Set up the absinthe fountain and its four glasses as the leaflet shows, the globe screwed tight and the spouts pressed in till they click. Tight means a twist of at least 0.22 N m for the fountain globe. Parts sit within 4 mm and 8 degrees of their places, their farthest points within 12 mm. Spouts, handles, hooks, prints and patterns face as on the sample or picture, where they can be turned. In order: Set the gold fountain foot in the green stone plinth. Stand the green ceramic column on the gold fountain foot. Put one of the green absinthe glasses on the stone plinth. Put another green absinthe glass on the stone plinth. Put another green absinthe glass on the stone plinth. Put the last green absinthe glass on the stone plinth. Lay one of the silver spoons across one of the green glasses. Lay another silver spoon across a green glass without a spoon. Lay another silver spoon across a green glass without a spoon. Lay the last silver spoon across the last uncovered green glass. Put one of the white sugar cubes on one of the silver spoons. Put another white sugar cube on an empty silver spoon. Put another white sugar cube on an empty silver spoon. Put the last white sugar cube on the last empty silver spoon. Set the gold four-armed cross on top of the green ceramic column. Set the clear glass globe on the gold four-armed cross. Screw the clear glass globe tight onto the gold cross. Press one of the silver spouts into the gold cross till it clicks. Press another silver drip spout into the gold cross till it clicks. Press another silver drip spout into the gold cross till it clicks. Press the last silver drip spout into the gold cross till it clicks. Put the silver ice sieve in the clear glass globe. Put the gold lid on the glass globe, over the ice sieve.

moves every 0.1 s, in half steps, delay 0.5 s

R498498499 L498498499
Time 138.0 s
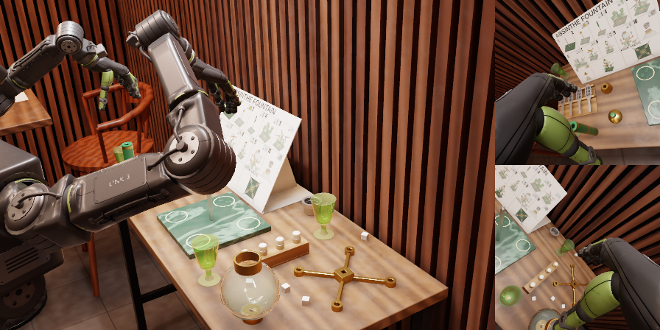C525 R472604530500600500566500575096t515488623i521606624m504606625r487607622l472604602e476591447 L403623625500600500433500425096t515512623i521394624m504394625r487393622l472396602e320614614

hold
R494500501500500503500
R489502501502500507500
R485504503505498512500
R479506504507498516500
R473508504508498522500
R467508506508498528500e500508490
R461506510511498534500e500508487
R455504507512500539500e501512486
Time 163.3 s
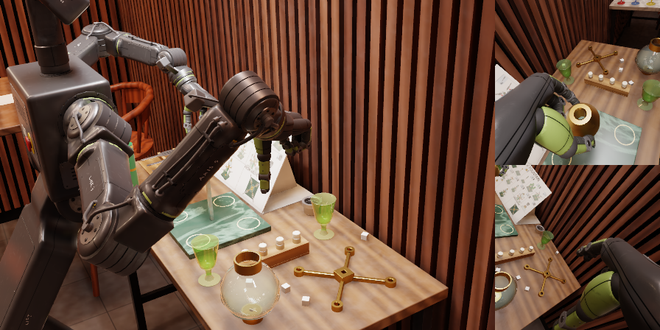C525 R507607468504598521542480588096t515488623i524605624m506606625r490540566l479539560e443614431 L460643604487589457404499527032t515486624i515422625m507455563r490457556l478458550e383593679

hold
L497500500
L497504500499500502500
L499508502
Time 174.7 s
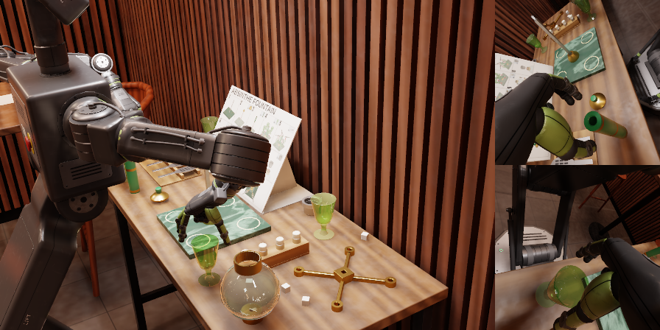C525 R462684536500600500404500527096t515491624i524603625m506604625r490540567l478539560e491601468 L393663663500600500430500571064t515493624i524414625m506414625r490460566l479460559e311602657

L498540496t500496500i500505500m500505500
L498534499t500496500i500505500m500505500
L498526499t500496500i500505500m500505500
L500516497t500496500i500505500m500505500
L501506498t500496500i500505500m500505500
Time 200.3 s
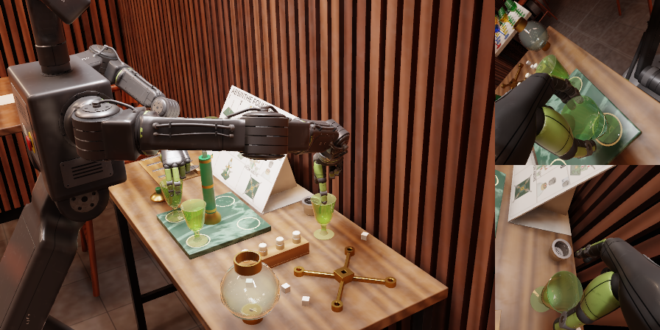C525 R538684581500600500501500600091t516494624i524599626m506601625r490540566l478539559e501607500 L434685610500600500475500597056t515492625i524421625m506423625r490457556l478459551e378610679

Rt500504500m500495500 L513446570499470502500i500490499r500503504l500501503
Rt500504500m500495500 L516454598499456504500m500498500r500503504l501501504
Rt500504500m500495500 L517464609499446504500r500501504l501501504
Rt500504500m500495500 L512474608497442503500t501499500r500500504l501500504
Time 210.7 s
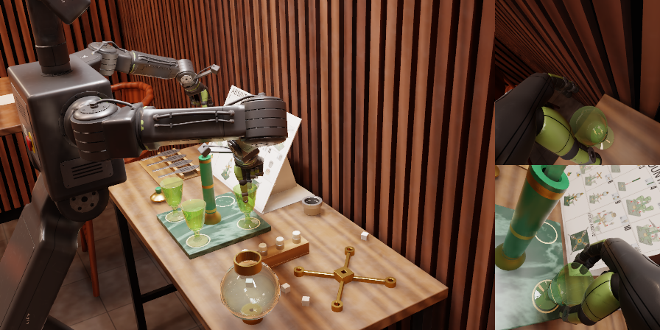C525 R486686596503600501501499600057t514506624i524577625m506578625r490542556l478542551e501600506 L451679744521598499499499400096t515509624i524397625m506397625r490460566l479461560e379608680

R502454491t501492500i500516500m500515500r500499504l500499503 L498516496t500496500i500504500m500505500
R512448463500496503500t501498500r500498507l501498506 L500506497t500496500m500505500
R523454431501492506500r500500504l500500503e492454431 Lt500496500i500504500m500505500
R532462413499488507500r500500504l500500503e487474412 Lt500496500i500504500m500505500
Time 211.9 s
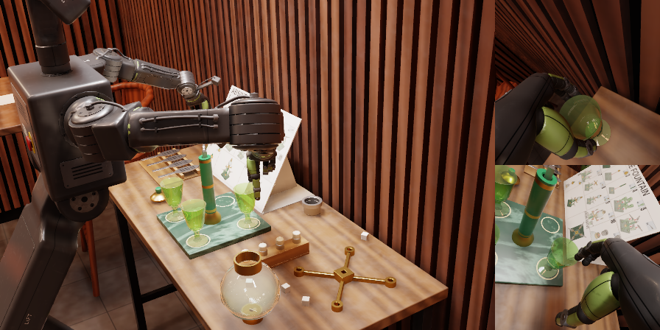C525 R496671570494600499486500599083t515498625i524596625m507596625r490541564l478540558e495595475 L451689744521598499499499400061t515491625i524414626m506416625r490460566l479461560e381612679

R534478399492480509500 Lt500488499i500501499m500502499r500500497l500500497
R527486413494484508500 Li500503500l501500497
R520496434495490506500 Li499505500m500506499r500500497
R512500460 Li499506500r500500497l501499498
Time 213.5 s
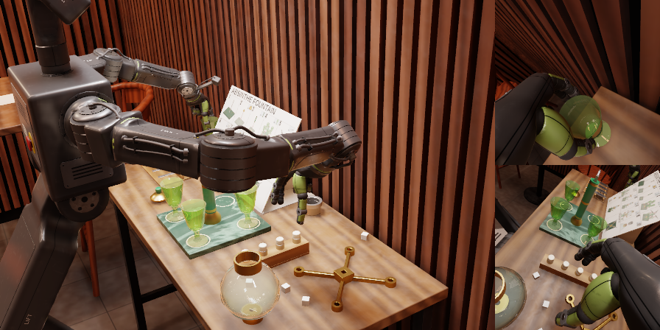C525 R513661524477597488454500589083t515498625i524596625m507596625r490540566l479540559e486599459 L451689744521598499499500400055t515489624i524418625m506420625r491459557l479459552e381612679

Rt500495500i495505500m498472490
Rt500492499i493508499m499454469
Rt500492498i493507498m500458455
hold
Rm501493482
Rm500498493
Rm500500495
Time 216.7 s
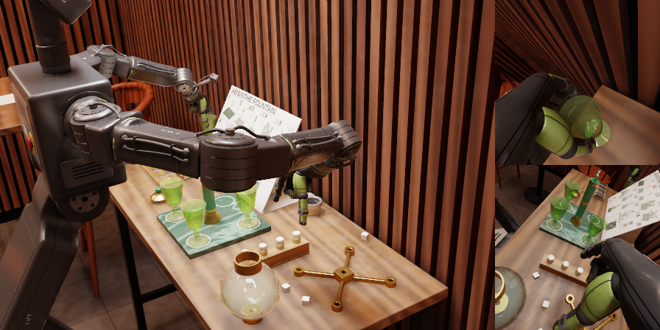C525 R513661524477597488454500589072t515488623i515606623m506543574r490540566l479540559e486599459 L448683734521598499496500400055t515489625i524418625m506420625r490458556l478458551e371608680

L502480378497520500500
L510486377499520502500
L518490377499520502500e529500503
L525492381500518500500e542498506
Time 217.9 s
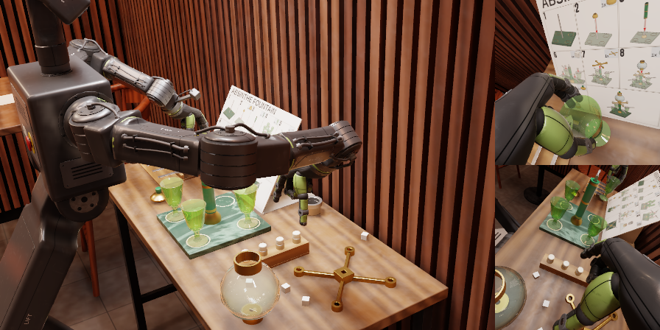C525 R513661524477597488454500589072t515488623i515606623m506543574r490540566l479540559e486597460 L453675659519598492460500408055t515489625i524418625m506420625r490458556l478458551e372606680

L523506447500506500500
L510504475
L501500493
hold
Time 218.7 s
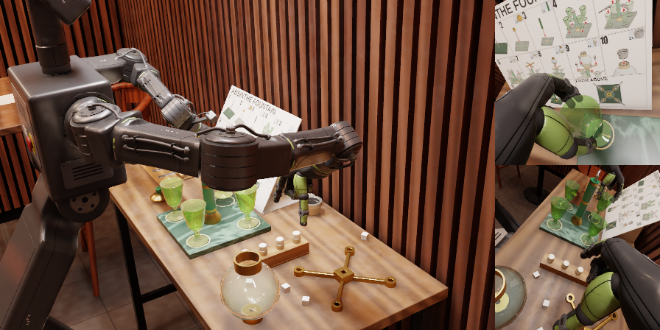C525 R513661524477597488454500589072t515488623i515606623m506543574r490540566l479540559e486598460 L468678629518598490449500414055t517489624i524418625m506420625r490457556l478458551e402612672

hold
hold
L497498503
hold
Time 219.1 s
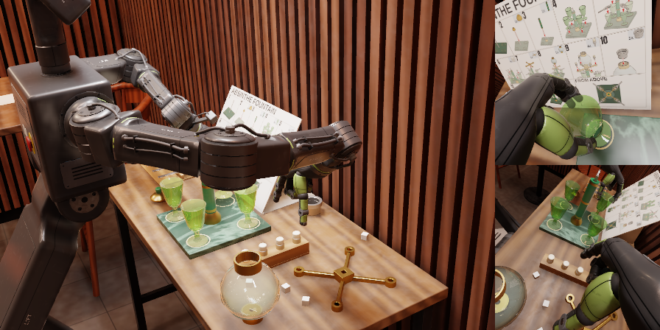C525 R513661524477597488454500589072t515488623i515606623m506543574r490540566l479540559e486598460 L468678629518598489449500414055t517489624i524418625m506420625r490457556l478458551e402612672

Lt499490499
hold
hold
hold
hold
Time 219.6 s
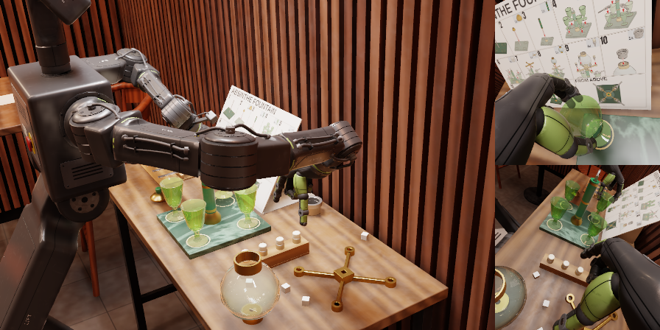C525 R513661524477597488454500589072t515488623i515606623m506543574r490540566l479540559e486598460 L468678629518598489449500414056t516489625i524418625m506420625r490457556l478458551e402612672

L496512502
L497528503
L497528503e504510495
L496518502
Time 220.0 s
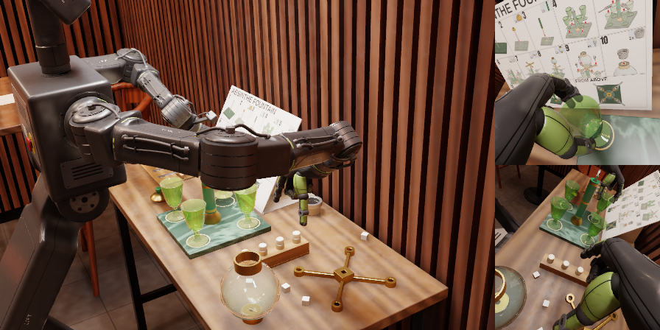C525 R513661524477597488454500589072t515488623i515606623m506543574r490540566l479540559e486598460 L468678629518598489449500414055t515489625i524418625m506420626r490457556l478458551e402612672

L497506500
hold
hold
hold
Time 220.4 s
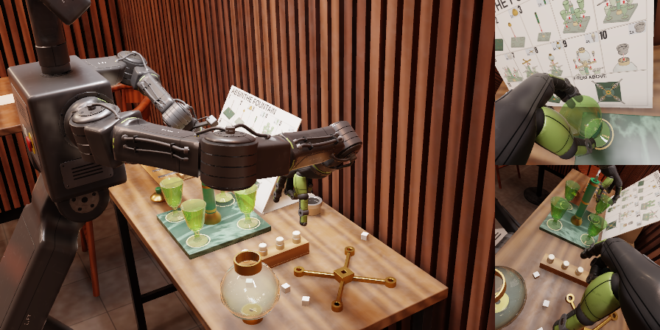C525 R513661524477597488454500589072t515488623i515606623m506543574r490540566l479540559e486597460 L468683630517598489449500414055t515489625i524418625m506420626r490457556l478458551e402615671

hold
hold
hold
hold
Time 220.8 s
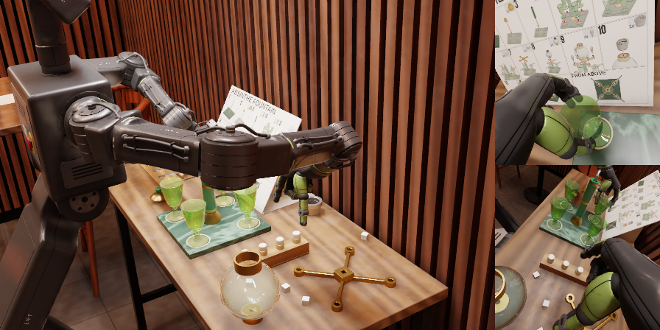C525 R513661524477597488454500589072t515488623i515606623m506543574r490540566l479540559e486597460 L468684630518598489449500414055t515489625i524418625m506420626r490457556l478458551e402615671

hold
hold
Lt502490500
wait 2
Lt500495500i500502500m500503500
Lt499500500i500501500m500500501
Lt499502500i500498500m500498500
L497494500t499504500i500496500m500496500
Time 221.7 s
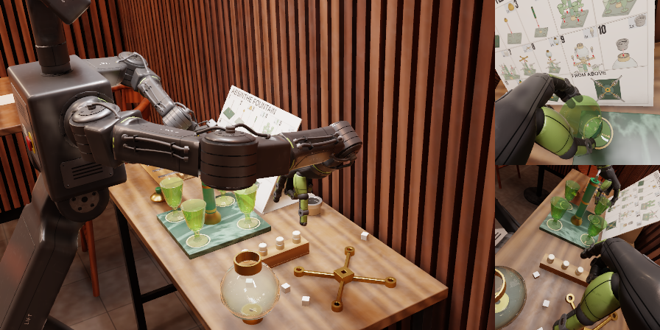C525 R513661524477597488454500589072t515488623i515606623m506543574r490540566l479540559e486597460 L468684630518598489449500414055t516489625i524418625m506420626r490457556l478458551e402615671

L497482500t500510500i500489500m500487499r500501502l500501501
L499470502t500514499i500488500m500486499r500500504l501502504
L499466502t500510499r500501503l500501503
L497468500t500503500r500502506l501502505
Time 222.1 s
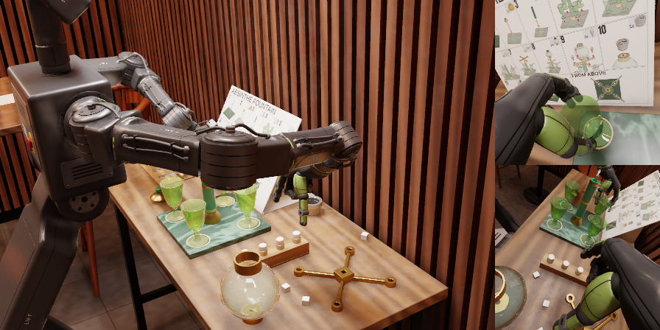C525 R513661524477597488454500589072t515488623i515606623m506543574r490540566l479540559e486597460 L468684630518598489449500414057t516490625i524417626m506419626r490457556l478458551e402615671

L497480500t500499500m500499500r500502505l500500503
L497490500r500500504l500500503
Lr500500502l500500502
Lr500500502
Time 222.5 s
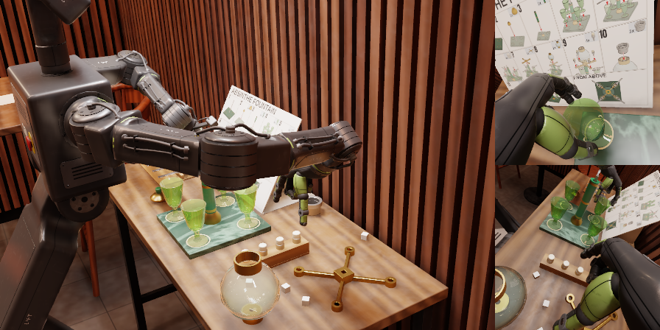C525 R513661524477597488454500589072t515488623i515606623m506543574r490540566l479540559e486597460 L468680630518598489449500414081t515502625i524406626m506406625r490458559l478459553e401613672

hold
Ll500500501
Lt500501500i499499500m500506499
Lt500504500i496495500m499527492
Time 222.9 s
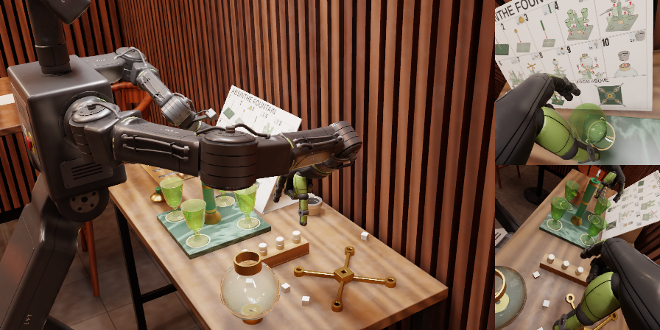C525 R513661524477597488454500589072t515488623i515606623m506543574r490540566l479540559e486597460 L468677630518598489449500414083t515502624i524404626m506404625r490459564l478460557e401612672

Lt500508499i493492499m499547471l501501501
Lt500508499i493492498m500543455
Lt500506499
Lm501507480
Lm501502493
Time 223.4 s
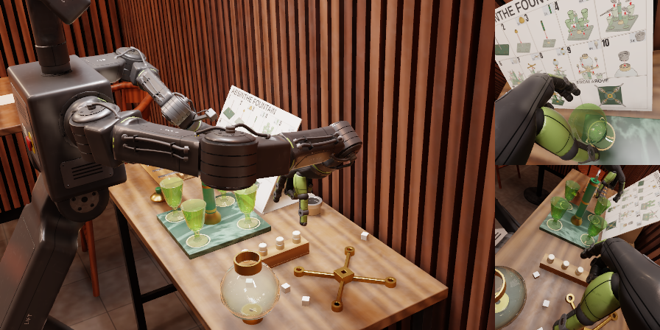C525 R513661524477597488454500589072t515488623i515606623m506543574r490540566l479540559e486597460 L468677630518598489449500414081t515504624i523402626m506413623r490459566l478460559e401612672

Lm500501495
Lm500500496
hold
hold
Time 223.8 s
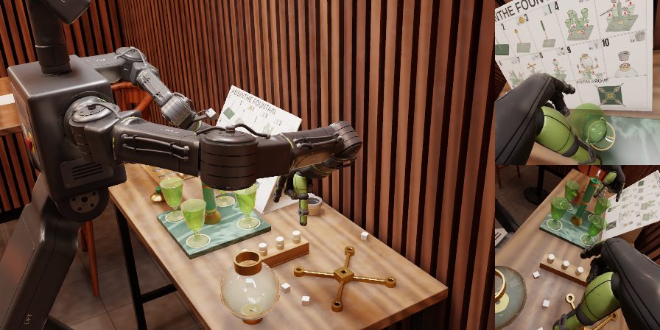C525 R513661524477597488454500589072t515488623i515606623m506543574r490540566l479540559e486597460 L468677630518598489449500414072t515512623i516395624m506456579r490459566l479461560e401612672

hold
hold
hold
hold
hold
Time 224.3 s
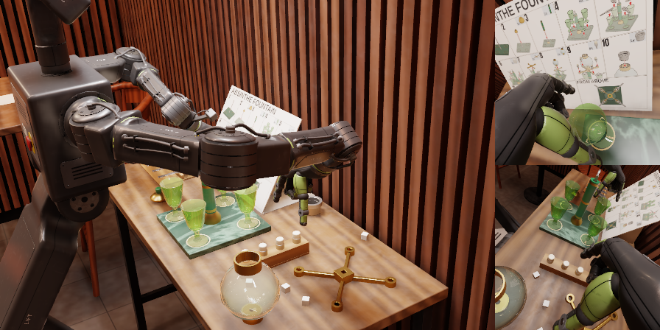C525 R513661524477597488454500589072t515488623i515606623m506543574r490540566l479540559e486597460 L468677630518598489449500414071t515512623i516395624m506456574r490459566l479461560e401612672

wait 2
L486504520500496500500t500485501i499510501
L474510541502490501500t500484501i499512502e470496514
L458516564503484503500t500486499i500513501e452496520
L450518580502476504500t500491494i500511492e441498522
L442524592501470506500t500489486i500510489e434500521
L440524598502464507500t501490484i501511483e438500516
L437526599504460508500t500496491i500504491e447500511
L439524597504458508500t500497494i500503493e451498509
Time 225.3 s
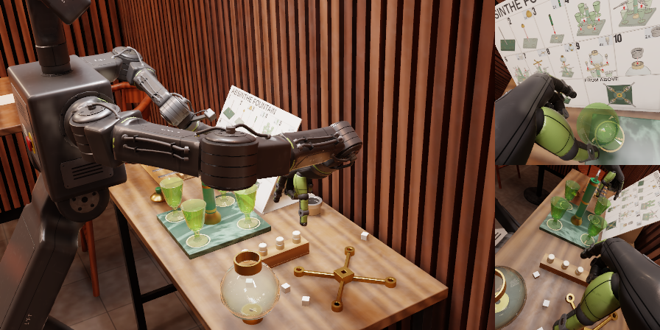C525 R513661524477597488454500589072t515488623i515606623m506543574r490540566l479540559e486597460 L463679638517598492455500411050t515497624i515407626m506456574r490459566l479461560e395611675

L439526597501456508500t500497499i500502500e457500506
L439526597501456508500t501484496i502515496m500500498r500500498l500500498
L437526596500456510500t500494499i501506498m500500499r499500500l500500499
L437528596500456510500t501484495i503516493m500500497r500500498l500499498
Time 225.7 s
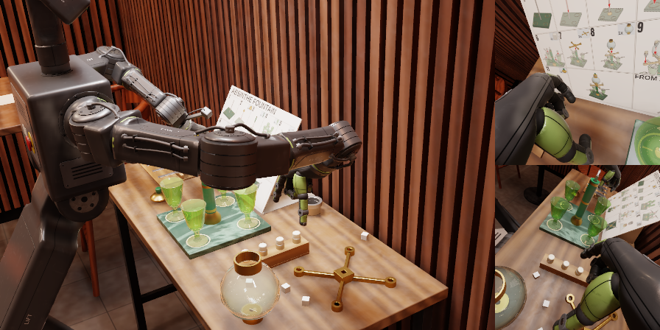C525 R513661524477597488454500589072t515488623i515606623m506543574r490540566l479540559e486597460 L451684658514599497479500402032t516485609i516421610m506456574r490459566l479461560e381611679

L437530596498458509500t500508500i499492500m500500501r500500501l500500501e476500501
L437530596499462507500e479498501
L439530590501468506500i498489503e484500500
L444532581499474504500m500500501r500500501e486508499
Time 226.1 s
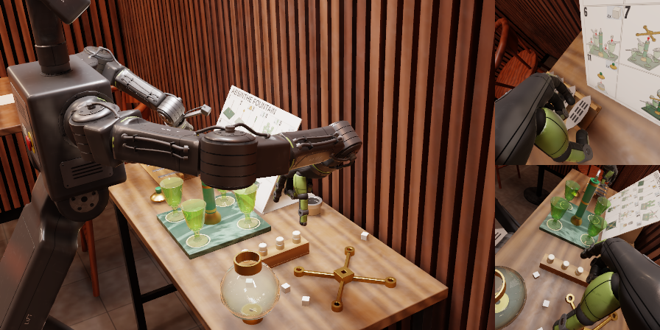C525 R513661524477597488454500589072t515488623i515606623m506543574r490540566l479540559e486597460 L437690680508600501512500401017t516475606i517431607m506456573r490460565l479461558e372611680

L457528565499482504500e491510498
L469522544500488503500e498508499
L484512520
L495502506500498500500
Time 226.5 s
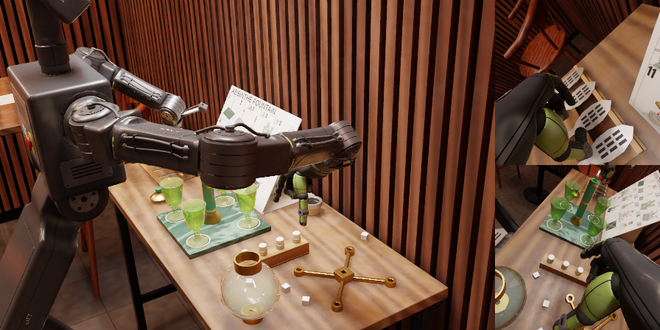C525 R513661524477597488454500589072t515488623i515606623m506543574r490540566l479540559e486597460 L424698700502600501540500408026t516482606i516424607m506456574r490460566l479461559e367611680

hold
hold
hold
hold
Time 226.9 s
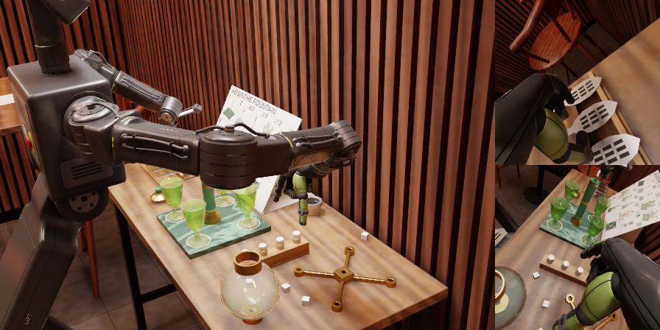C525 R513661524477597488454500589072t515488623i515606623m506543574r490540566l479540559e486598460 L417703710500600500549500413028t516483606i516423608m506457574r490460566l479461559e365613680

hold
hold
L501498496
hold
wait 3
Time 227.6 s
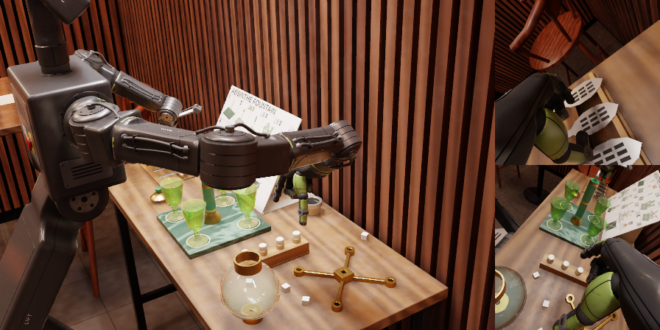C525 R513661524477597488454500589072t515488623i515606623m506543574r490540566l479540559e486597460 L417703711500600500549500413028t516483606i516423608m506457574r490460566l479461559e366613680

hold
L486506491
L474516484
L476524485
L485528490
L494524495
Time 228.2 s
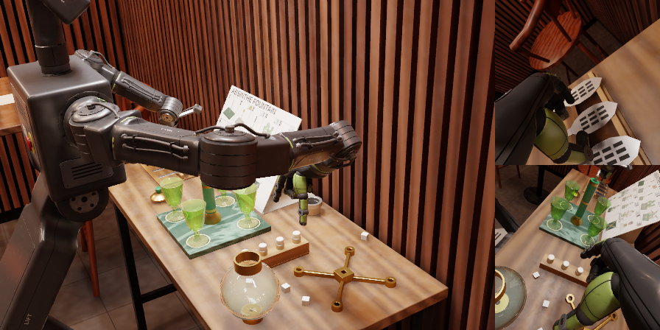C525 R513661524477597488454500589072t515488623i515606623m506543574r490540566l479540559e486597460 L417703710500600500549500413028t516483606i516423608m506457574r490460566l479461559e366613680

L497516497
L498506499
hold
L498500499
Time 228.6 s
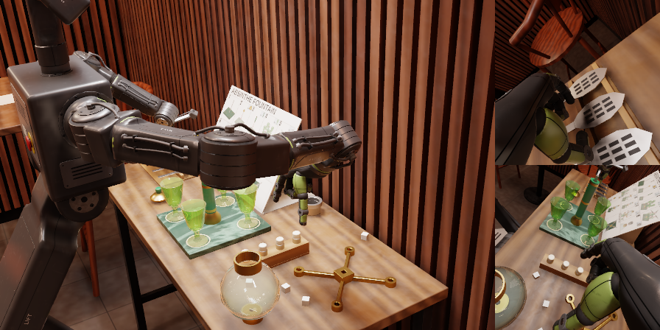C525 R513661524477597488454500589072t515488623i515606623m506543574r490540566l479540559e486597460 L413708708500600500549500413028t516483606i516423608m506457574r490460566l479461559e364615679

hold
Li500499501
L500500500
L506498502
L512498507
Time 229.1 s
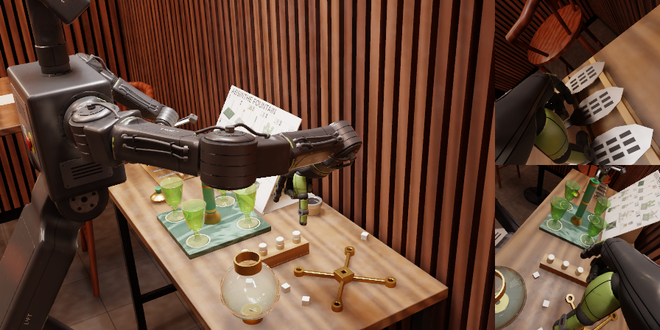C525 R513661524477597488454500589072t515488623i515606623m506543574r490540566l479540559e486597460 L413710708500600500549500413028t516483606i516424607m506457574r490460566l479461559e365616679

L515498510
L515500510
hold
L502498501
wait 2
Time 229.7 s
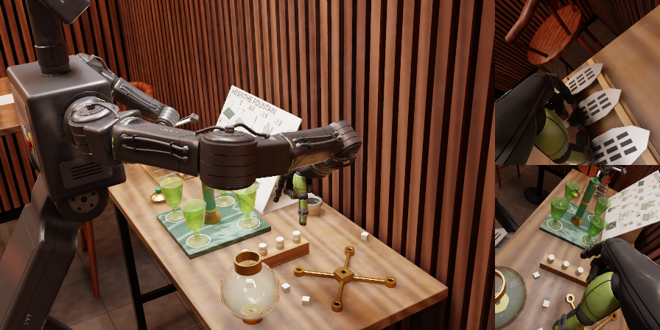C525 R513661524477597488454500589072t515488623i515606623m506543574r490540566l479540559e486597460 L415710709500600500549500413028t516483606i516423608m506457574r490460566l479461559e367616679

hold
Lt500497500i500505500
Lt500495500
Li501505500
